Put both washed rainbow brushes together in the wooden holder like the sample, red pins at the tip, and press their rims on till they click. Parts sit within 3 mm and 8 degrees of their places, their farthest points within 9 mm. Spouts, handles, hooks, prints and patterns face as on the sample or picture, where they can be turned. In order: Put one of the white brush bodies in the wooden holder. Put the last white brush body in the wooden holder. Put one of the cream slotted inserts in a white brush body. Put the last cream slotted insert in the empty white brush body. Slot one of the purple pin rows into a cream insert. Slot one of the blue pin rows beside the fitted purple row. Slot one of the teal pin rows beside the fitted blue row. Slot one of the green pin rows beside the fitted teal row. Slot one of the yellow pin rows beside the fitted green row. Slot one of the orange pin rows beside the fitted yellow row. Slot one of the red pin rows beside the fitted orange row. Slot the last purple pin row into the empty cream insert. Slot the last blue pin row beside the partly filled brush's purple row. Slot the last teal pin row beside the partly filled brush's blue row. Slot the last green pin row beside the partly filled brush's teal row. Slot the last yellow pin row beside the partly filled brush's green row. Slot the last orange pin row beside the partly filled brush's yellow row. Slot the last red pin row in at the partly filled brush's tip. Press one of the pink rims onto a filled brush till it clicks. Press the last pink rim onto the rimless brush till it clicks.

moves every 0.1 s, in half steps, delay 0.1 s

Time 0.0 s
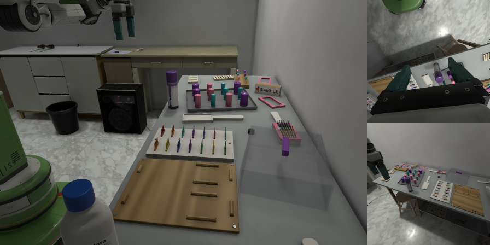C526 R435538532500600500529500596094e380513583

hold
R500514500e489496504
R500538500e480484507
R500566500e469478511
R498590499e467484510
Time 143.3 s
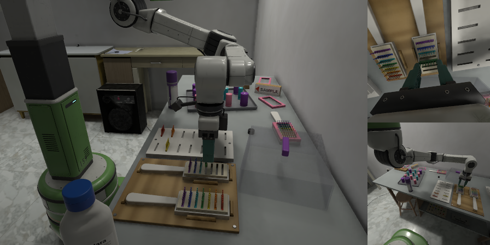C526 R511600397500600500516500599042e527540478

hold
hold
R500500500
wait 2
R500502500
R500504500
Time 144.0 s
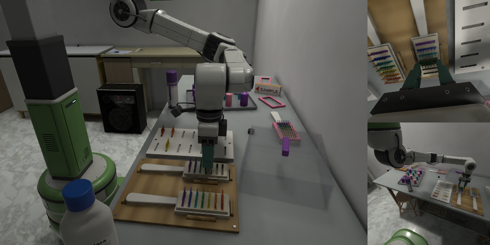C526 R511603397500600500516500599042e527542478

R501506502
R501508502
R500506500
hold
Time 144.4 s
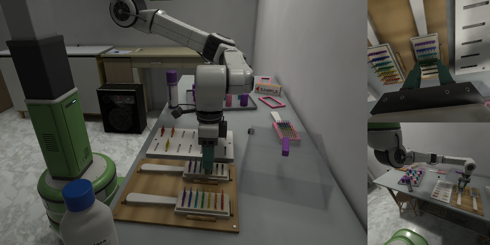C526 R511605397500600500516500599042e527543478

hold
hold
hold
hold
hold
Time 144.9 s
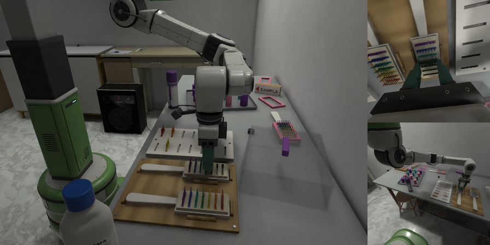C526 R511605397500600500516500599042e526543478

R500510500500500500512
R500518500
R498514501
hold
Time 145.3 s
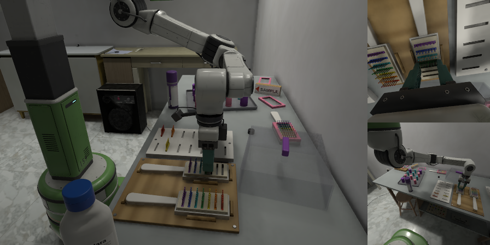C526 R511607397500600500516500599042e526544478

hold
hold
hold
hold
R500482500
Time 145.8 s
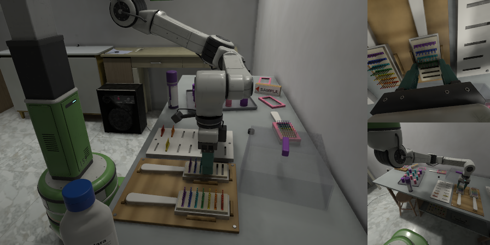C526 R511608397500600500516500599054e526544478

R497466503
R484466521
R468476540e512496527
R449488559e513504540
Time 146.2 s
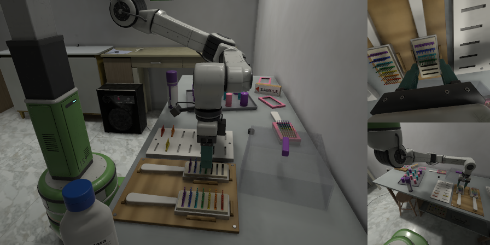C526 R510603399500600500516500599054e527543480

R439498572e509514548
R436504579e506520551
R434504580e503522548
R433506578e500524545
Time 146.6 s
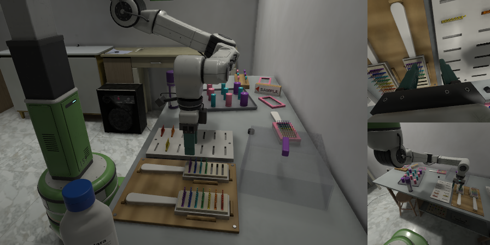C526 R498602413500600499516501599054e529545490

R435508578e498522539
R444516568
R455526551
R474534529
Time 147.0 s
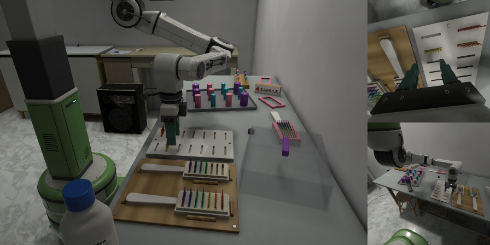C526 R484604429500600499516501599054e529550499

R491538510
R500526500
hold
hold
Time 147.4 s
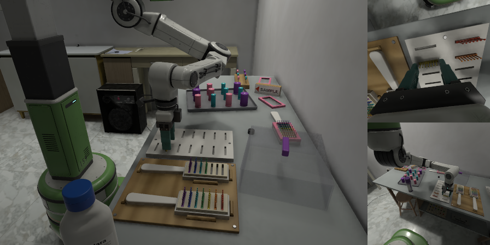C526 R481611433500600500516500599054e527554501

hold
R500498500500500500485
hold
hold
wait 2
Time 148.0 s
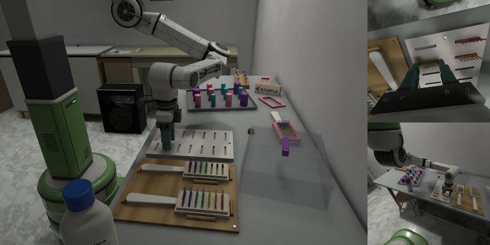C526 R481611433500600500516500599046e527554501

hold
hold
R500500500500500500496
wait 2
R500486500
R500468500
R503450497e512472487
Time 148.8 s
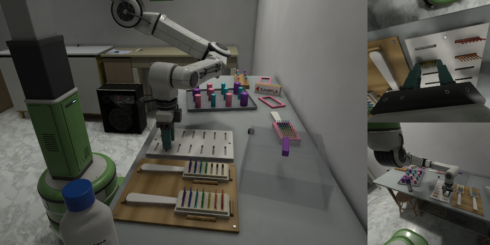C526 R481609433500600500516500599042e528553501

R510442488
R532452465
R551472443
R563486430
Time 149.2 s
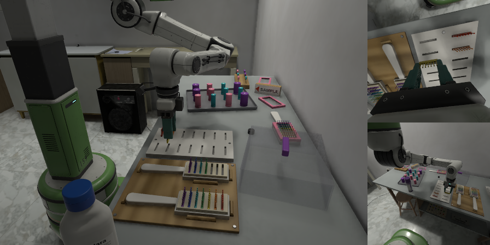C526 R484599429500600500516500599042e530548498

R565492429e503472463
R565496429
R565496429
R567498428
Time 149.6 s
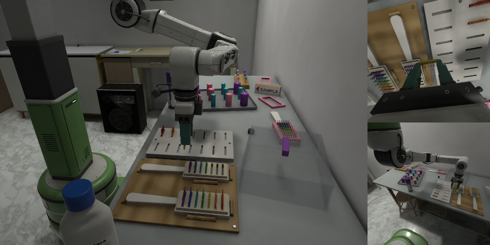C526 R498597414500600500516500599042e530543490

R566500431
R555510441
R541520455
R523530475e492500479
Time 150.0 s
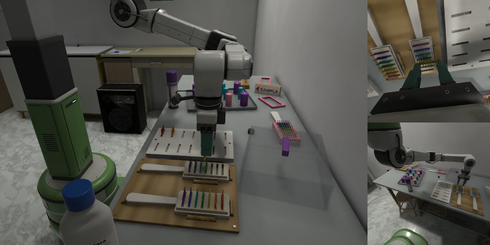C526 R513598398499600500516500599042e528540479

R507534491
R500524500
hold
hold
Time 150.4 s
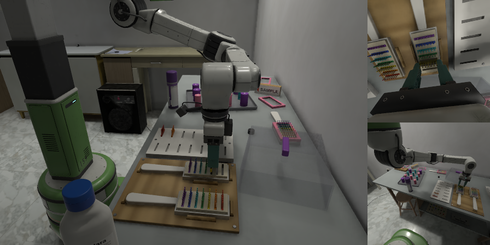C526 R514603396500600500516500599042e527541478

hold
R500502500
R500504500
R500508500
R500508500
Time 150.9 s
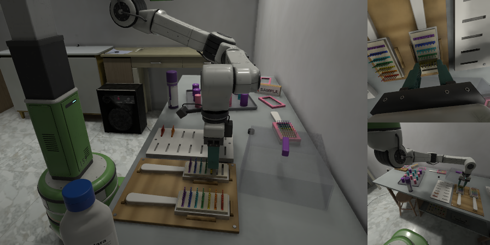C526 R515604396500600500516500599042e527542478

hold
hold
R500500500
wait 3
R500508500500500500512
R500518500
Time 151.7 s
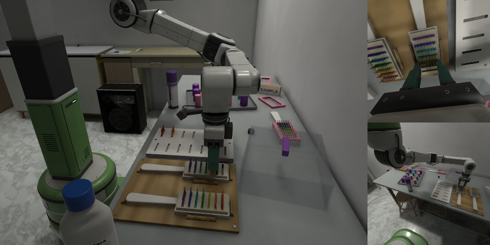C526 R515605396500600500516500599042e527542478

R498514501
hold
hold
hold
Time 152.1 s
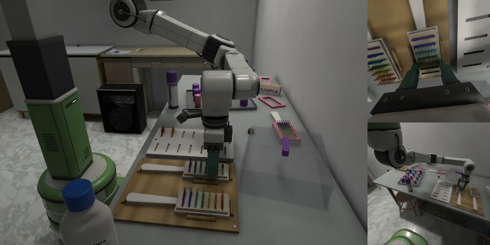C526 R514608396500600500516500599054e526544478

R500500500
hold
hold
R500482500
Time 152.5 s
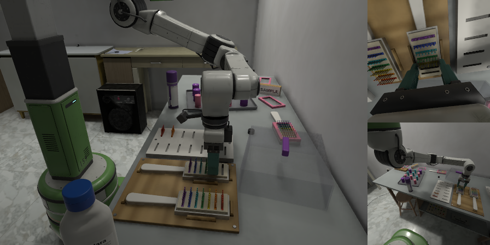C526 R515608396500600500516500599054e526544478

R498466505
R489464521
R478474544
R467486568e517504558
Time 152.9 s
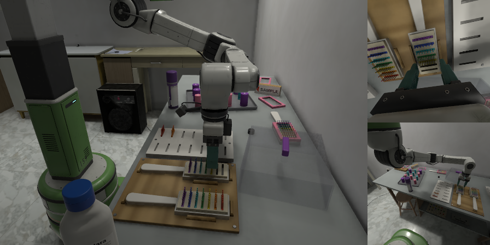C526 R514603398500600500516500599054e528542480

R460496583e516508567
R456502589e511514570
R454504590e507518570
R454504590e502518570
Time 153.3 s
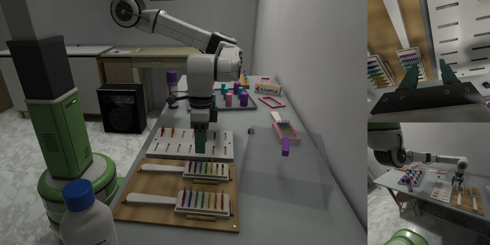C526 R506601414500600499516501599054e531544494

R455504591e500516568
R455504591e498514569
R455504591
R454504590
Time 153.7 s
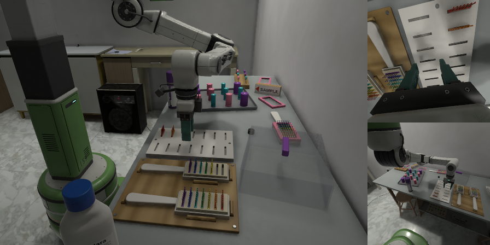C526 R496602434500600499516501599054e531547509

R455506587
R462514576
R471524560e488508547
R482534532
